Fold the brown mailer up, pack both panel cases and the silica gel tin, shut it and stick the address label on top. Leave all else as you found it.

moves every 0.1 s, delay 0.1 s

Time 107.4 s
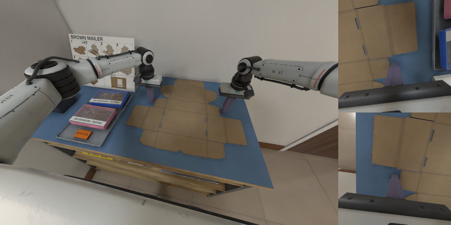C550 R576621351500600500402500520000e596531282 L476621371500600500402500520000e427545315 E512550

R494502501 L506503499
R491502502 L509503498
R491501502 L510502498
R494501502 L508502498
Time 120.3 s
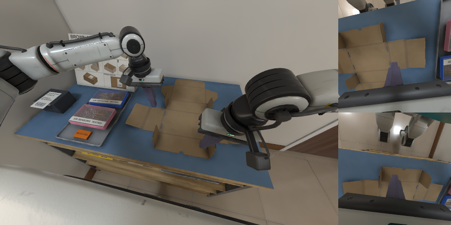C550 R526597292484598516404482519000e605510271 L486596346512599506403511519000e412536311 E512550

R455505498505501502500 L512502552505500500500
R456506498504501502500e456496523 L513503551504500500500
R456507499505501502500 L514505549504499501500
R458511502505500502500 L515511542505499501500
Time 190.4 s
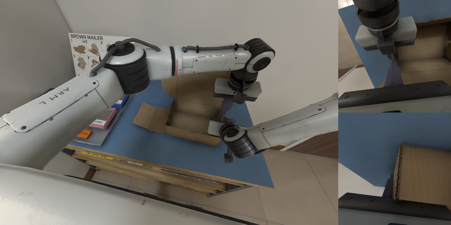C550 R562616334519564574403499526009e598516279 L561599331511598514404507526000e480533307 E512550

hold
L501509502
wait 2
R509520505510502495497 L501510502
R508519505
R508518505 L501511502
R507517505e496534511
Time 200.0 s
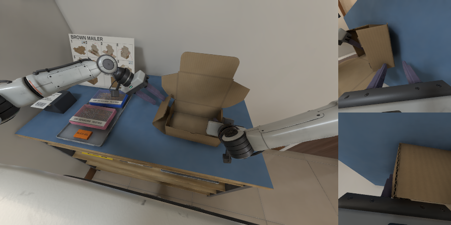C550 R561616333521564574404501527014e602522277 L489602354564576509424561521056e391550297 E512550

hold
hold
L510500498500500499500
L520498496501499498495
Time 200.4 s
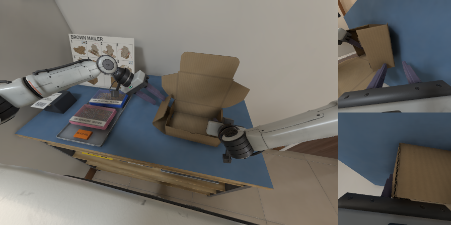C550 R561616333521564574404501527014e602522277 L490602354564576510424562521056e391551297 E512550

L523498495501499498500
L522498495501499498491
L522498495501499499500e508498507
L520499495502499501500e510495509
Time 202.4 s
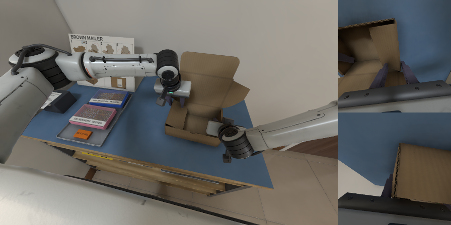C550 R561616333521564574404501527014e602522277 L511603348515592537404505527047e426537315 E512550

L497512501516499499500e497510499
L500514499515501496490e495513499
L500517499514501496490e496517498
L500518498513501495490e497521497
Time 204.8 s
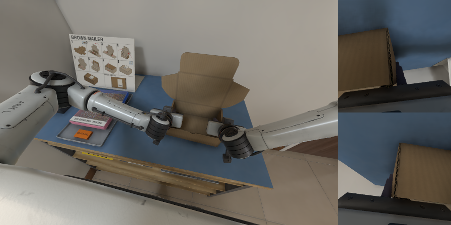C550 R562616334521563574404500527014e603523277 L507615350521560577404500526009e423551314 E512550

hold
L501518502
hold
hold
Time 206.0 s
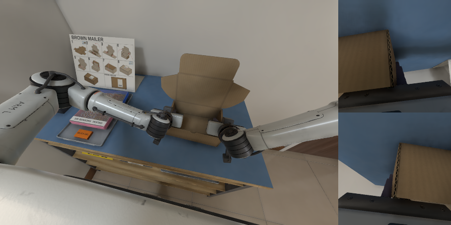C550 R562616334521563575404500527013e603523278 L507616350521562576404500526009e423551314 E512550

R499503502e501510501 L501515503505501499504
R499502502e503512500 L502511503
R500501502e503510500 L501507503505500499500
R500499502e502507500 L500503503505499499500
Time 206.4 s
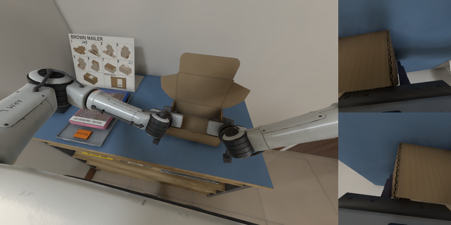C550 R561615333521563575404501527014e605525276 L507616348522563575404500528014e423550314 E512550

R499498501501501499505e498502502 L500499502505499499505
R498494498499501500500 L499494498503499500500
R496489494497500501511 L497489493499499501511
R496483490494500502500 L497481489495500502500
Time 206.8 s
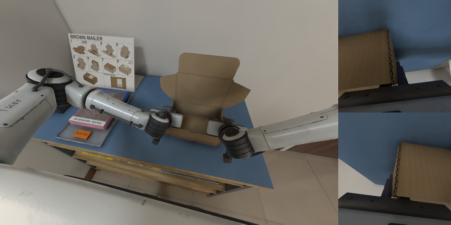C550 R561613332521564574404501527013e605522274 L506614347521563574404500527014e422548313 E512550

R496478487490501503500 L496476486492500503500
R496473487487501503500 L495472487489499504500e495474502
R496469488486501503500 L496469488486500504500e496470501
R496467487485500504500 L496466488485500504500
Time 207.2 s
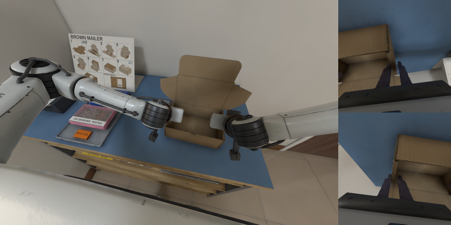C550 R559604328519574565404501527024e608513270 L505604342518573566404500527025e421541314 E512550

R496469488486500504500 L497468488486500504500
R497481493491500503500 L499481492491500502500
R499494498
hold
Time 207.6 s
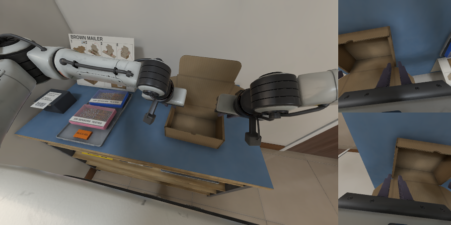C550 R558591323514585550404501527024e610502261 L504592337515585551404500527025e419531313 E512550

L500500501
hold
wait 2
R500501499
hold
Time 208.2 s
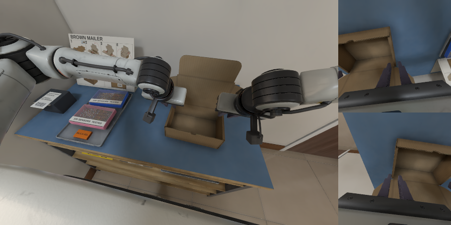C550 R558591323515585550404501527024e610502261 L504592337514585551404500527025e419531313 E512550

hold
hold
R503498496498506505495 L488499501498505504514
R505496492497511511490 L476498502496511507527
R505495490497513512500 L472497503496513507500
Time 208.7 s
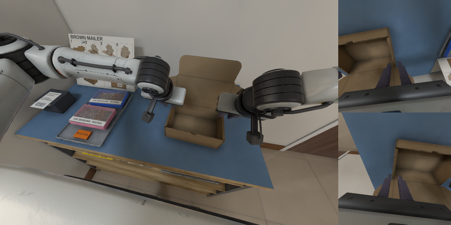C550 R558591322514587548405498531024e611503260 L501591337514586550405498530025e417531313 E512550

R504495490497513512487 L472497503496514508535
R504494491497513512500 L471497503495514508500e476493487
R505494491496513512497 L472497503495513508513e477492487
R505494491496512512500e513504482 L471498503495513508500
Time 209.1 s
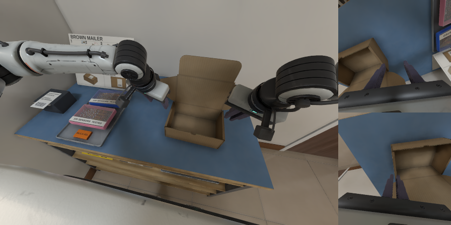C550 R561588317505591541417481552004e620506251 L487590339513591540415489552076e402528306 E512550

R505495492497512512495e512504482 L471499503495513508512
R504495492496513512500 L470500502496513508500
R504494493496513512500 L468501502496513507505
R505493495495514510500 L467503501496513506500
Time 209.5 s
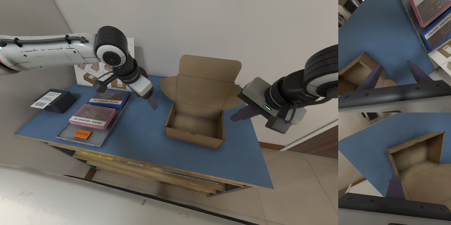C550 R562586314496593537431471566000e624507245 L476589340510594532428485567091e396527301 E512550

R506493496493514509500 L467505500496514505504
R506493497493513509500 L466508500496515504500
R505493497493513509500 L465509500497515504505
R505493497493514509500 L465509500497515504500
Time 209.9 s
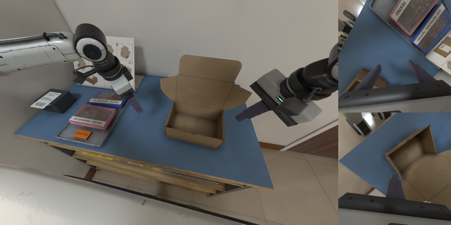C550 R565582312488595529454469583000e627510240 L459592340509597523448485584105e384531291 E512550

R505493497493514509500 L464509500496515504505
R505492498493514509500 L464509499496515504500
R505492498493514509500 L464509499496514504504
R505492498493514509500e502500494 L464509499496514504500
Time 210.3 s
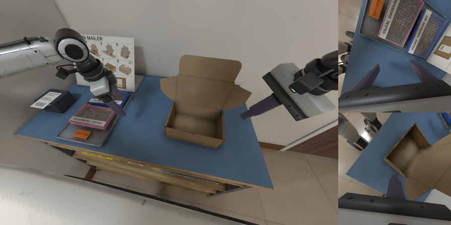C550 R567579311481595523475473593000e628511238 L445595340508598516467487593110e378533284 E512550

R505493498493513509500 L464508500496515504505
R505492498493513508500 L464509500497515504500
R505492499493514508500 L464509500497515504505
R505491499493514509500 L463509499496515504500
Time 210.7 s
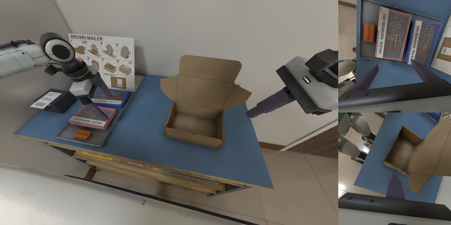C550 R569575310472594517498482598000e630512235 L429599340506599509490492599119e374534278 E512550

R505492499493514509500 L463508499496515504504
R505492499493514509500 L464508500497515504500
R504492499494512508500 L466508500497513504500
R503495499496507505500 L479505500498508502500
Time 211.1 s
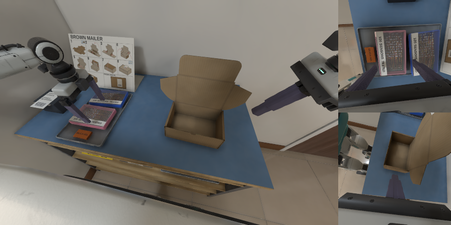C550 R572571309461591514524495597000e631514232 L410604339501600501516498599128e372536273 E512550

hold
L500500500500500501500
hold
L500502500
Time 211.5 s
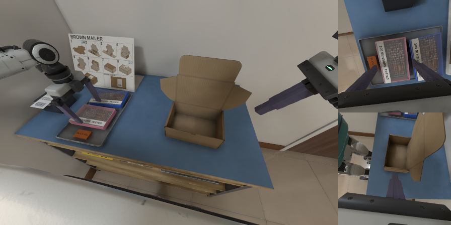C550 R572570309459590514528498596000e631514232 L407604339500600500520500598128e371536273 E512550

L499510499
L499519498
L499519499e499500500
L499515500e499499501
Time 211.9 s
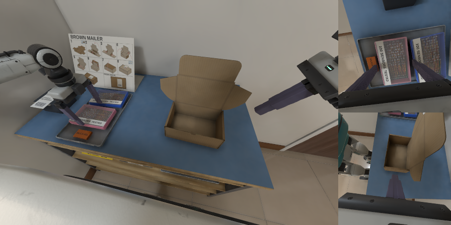C550 R572570309459590514528498596000e631514232 L406610339500600500520500598128e371536273 E512550

L500508501e499500501
hold
hold
L500500500500500500482
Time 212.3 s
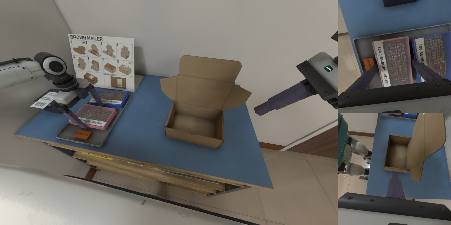C550 R572570309459590514528498596000e631515232 L406613339500600500520500598128e372537273 E512550

L500500500
hold
hold
hold
hold
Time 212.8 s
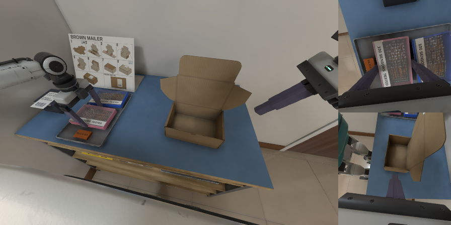C550 R572570309459590514528498596000e631515232 L406613339500600500520500598117e372537273 E512550

hold
L500500500500500500491
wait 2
L502484500
L505470501
L515469502501501500500
L527474503502502500500
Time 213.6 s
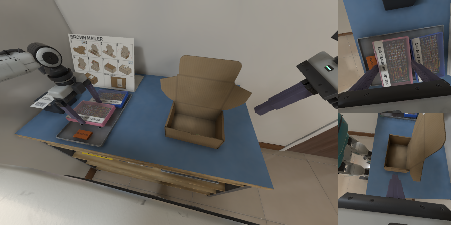C550 R572570309459590514528498596000e632514232 L409603339500600501521499598117e372535274 E512550

L537480505502502499500
L545484506502502499500e513491521
L548486505502502499500
L548487504502502499500
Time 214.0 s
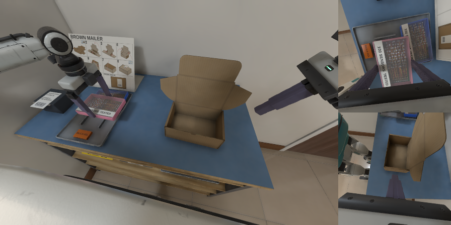C550 R572570309459590514528498596000e632514232 L426596341500600504524496597117e376533280 E512550

L548490502502502499500
L548492500502502499500
L549493497502501499500
L549495494e526492524
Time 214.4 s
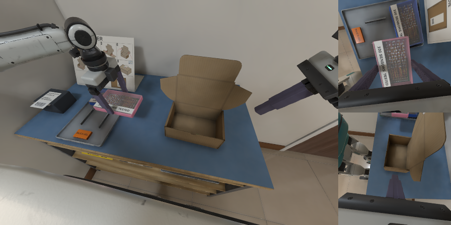C550 R572570309459590514528498596000e631514232 L447592342501600507526493596117e384530291 E512550

L548497492501501499500e528492523
L548498491e530493522
L549499490501500499500
L549499489
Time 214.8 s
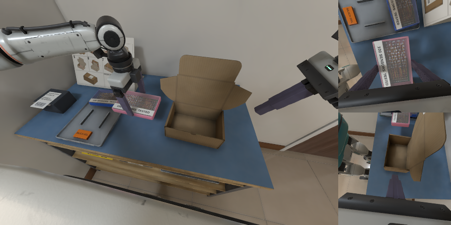C550 R572570309459590514528498596000e631514232 L469591338502600508526492596117e397527302 E512550

L549499488
L548500489501500499500
L548500488
L548499488e542494512
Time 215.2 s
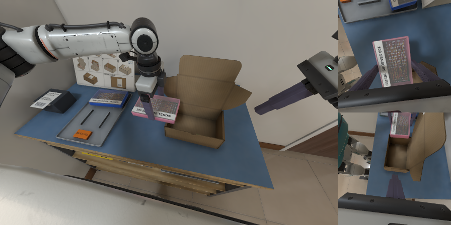C550 R572570309459590514528498596000e631514232 L491591333502600509526490596117e414526311 E512550

L549499488
L549500489501500499500
L548501489
L546501489501501499500
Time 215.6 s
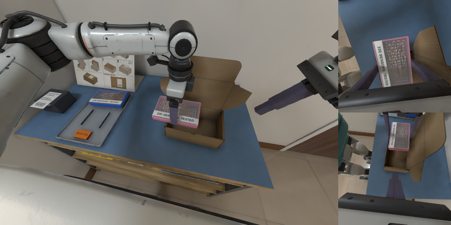C550 R572570309459590514528498596000e631514232 L513591328502599510526490596117e434524315 E512550

L543504491e540500499
L536507494501500499500e535500497
L521505497
L506501499
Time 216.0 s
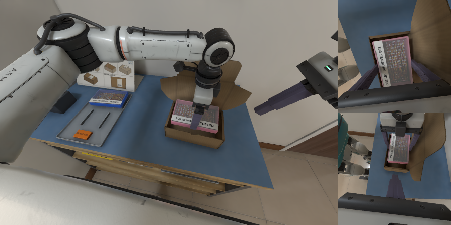C550 R572570309459590514528498596000e631514232 L530593324502599511526489596117e453524315 E512550

hold
hold
L501512503
L501523506
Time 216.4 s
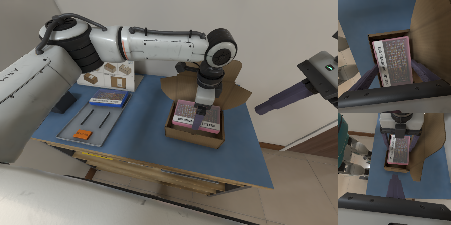C550 R572570309459590514528498596000e631514232 L531595325503599511526488596117e453526315 E512550

L501527505
L501526504
L500523502
L500520501
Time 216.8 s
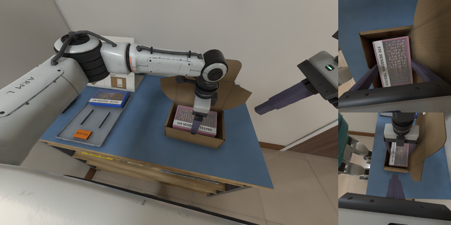C550 R572570309459590514528498596000e631514232 L531607326503599511526489596117e454532315 E512550

L500518499498500501500
L499517497495500502500
L499515497494500502500
L499511498495500501500
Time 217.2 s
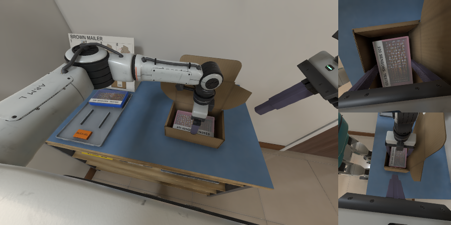C550 R572570309459590514528498596000e631514232 L531615326501600505526495596117e456537315 E512550

L500506499497500500500
hold
L500501500
hold
L500501500500500500510
L500501500500500500507
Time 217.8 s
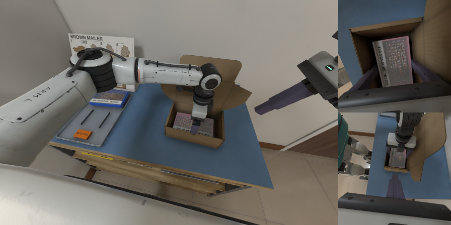C550 R572570309459590514528498596000e631514232 L531616325500600502527498596117e457539315 E512550

hold
hold
L500501500
Le500497500
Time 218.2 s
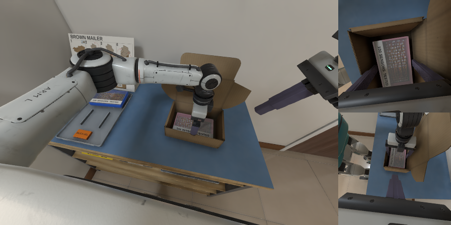C550 R572570309459590514528498596000e631514232 L531616325500600502527498596126e457539315 E512550

hold
hold
hold
L500501500500500500495
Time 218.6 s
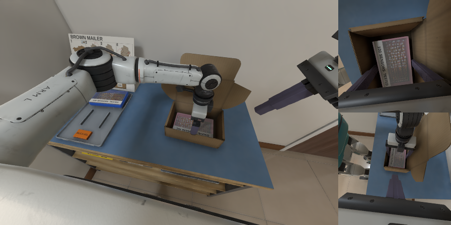C550 R572570309459590514528498596000e631514232 L531616325500600502527498596123e457538315 E512550

hold
hold
hold
L500494500
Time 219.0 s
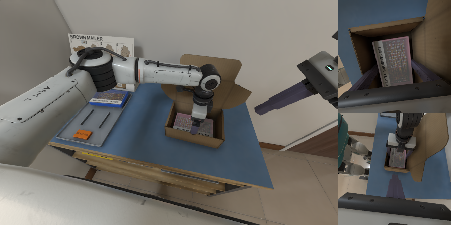C550 R572570309459590514528498596000e631514232 L531616325500600502527498596118e457538315 E512550

L500485500
L500478500
L500476499
L498471499502500500500
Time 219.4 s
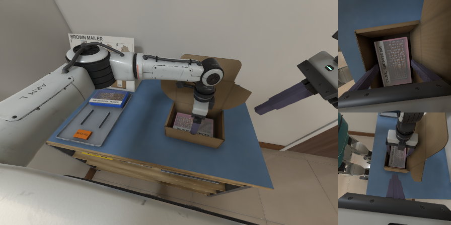C550 R572570309459590514528498596000e631514232 L531609325500600502527498596118e456534315 E512550

L495463500504500499500e491476500
L484466501504500499500
L469478503
L457488505499500500500
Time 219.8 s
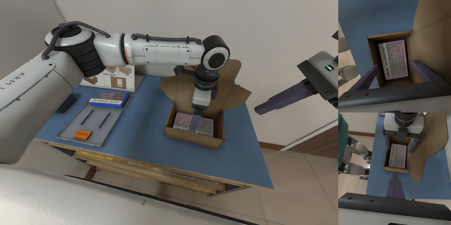C550 R572570309459590514528498596000e631514232 L525595325502600507527492596118e447526316 E512550

L450493506
L449496507498500501509e452498496
L449498509e454499493
L449499512e454501490
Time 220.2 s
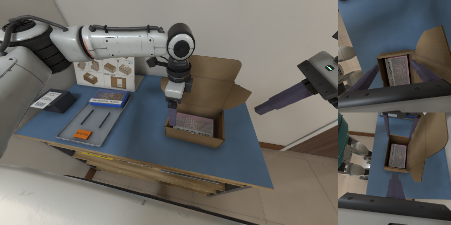C550 R572570309459590514528498596000e632514232 L506592328502600506526494596118e430525315 E512550

L448499513499500501500e458502488
L449500514e459502485
L450501516499500501500
L451503518498499501500
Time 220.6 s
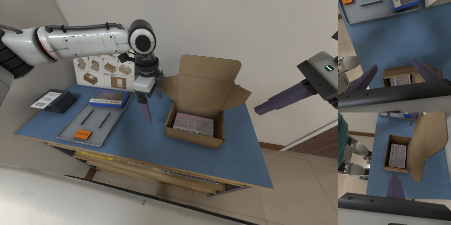C550 R572570309459590514528498596000e631515232 L481592335502600505527495596127e406527307 E512550

L452505520
L454506523
L456507525500499501500
L456509527499498501500e485503489
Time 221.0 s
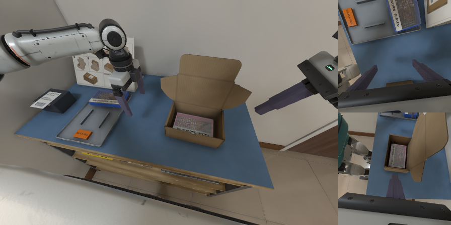C550 R572570309459590514528498596000e632514232 L462594343501600503526497597127e397529302 E512550

L456510528499498501500e490501492
Re499497500 L457509529500498501500
L457509529500498500500
L456510528500498500500
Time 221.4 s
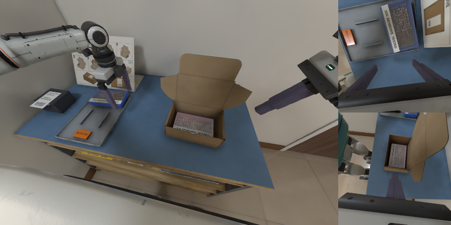C550 R572570309459590514528498596000e631514232 L440598357501600501523499597127e391531298 E512550

L457510528
L458510529500499501500
L457510529500498501500
L467508522
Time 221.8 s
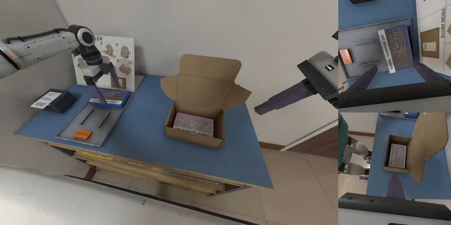C550 R572570309459590514528498596000e631514232 L423602368501600500521500598127e392533299 E512550

L486503510
L498500503
hold
hold
